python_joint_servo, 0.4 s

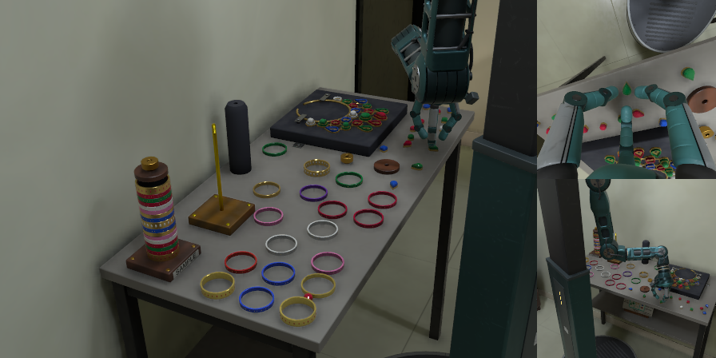R joints 38 0 93 -39 -84 -101, 284 -245 36, 0 0 -100, 43 90 0, 29, tips 0 -23 152, 20 11 152, -20 12 152. Torso joints 777. Base. Camera -602 914 739, 69 -53 -49, -62 -78 -5
arm.servo_j([0.655, -0.006, 1.621, -0.685, -1.470, -1.763])
arm.gripper.move(0.029)
arm.move_thumb(0.000, -0.023, 0.152)
arm.move_index(0.020, 0.011, 0.152)
arm.move_middle(-0.020, 0.012, 0.152)
torso.move(0.777)
base.move(0.000, 0.000, 0.000)

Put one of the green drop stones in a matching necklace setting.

arm.servo_j([0.655, 0.003, 1.530, -0.692, -1.402, -1.711])
arm.gripper.move(0.017)
arm.move_thumb(0.000, -0.017, 0.152)
arm.move_index(0.013, 0.007, 0.152)
arm.move_middle(-0.014, 0.009, 0.152)
